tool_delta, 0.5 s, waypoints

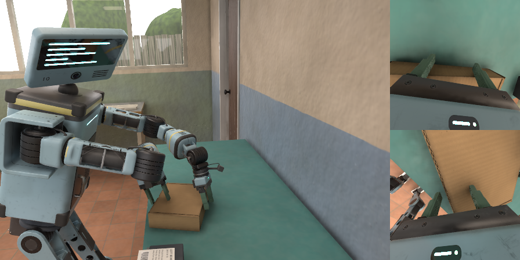R -172 627 1146, 32 95 -6, 93 -32 -19, 67. L 37 645 1134, 21 95 -24, -23 -19 -95, 90. Base. Camera 693, -1 27 96, 100 3 0

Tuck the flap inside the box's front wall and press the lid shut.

R500499504501500500499 L501501496500500500500
